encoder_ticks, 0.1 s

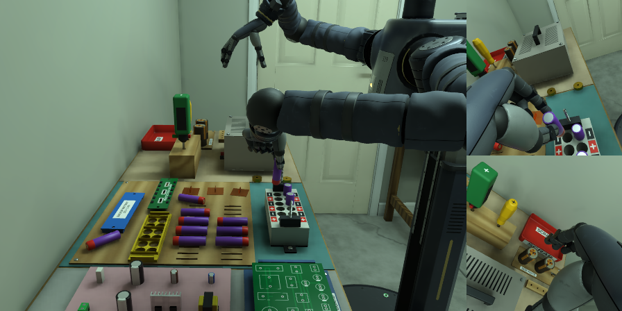R joints 100 47 -71 121 -106 98 -110, 485 -155 287, 0 0 -100, 100 0 0, 96, tips 15 -12 123, 21 106 124, 4 106 125, -13 107 122, -28 104 102. L joints 64 80 -70 109 137 -66 -55, 395 256 135, -22 -32 -92, -28 92 -26, 6, tips 16 -31 125, 16 -60 126, 6 -44 69, -10 -41 61, -21 -40 55. Torso joints 687. Base. Camera 443 1026 430, 6 -93 -35, -100 -6 1
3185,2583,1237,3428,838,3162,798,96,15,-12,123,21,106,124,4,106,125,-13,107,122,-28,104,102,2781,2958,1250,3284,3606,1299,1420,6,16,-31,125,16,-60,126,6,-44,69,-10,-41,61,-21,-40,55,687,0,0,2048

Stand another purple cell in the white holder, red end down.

3186,2583,1237,3429,838,3162,799,96,15,-12,123,21,106,124,4,106,125,-13,107,122,-28,104,102,2771,2958,1247,3275,3635,1286,1424,0,16,-38,123,17,-53,124,6,-44,69,-10,-41,61,-21,-40,55,687,0,0,2048
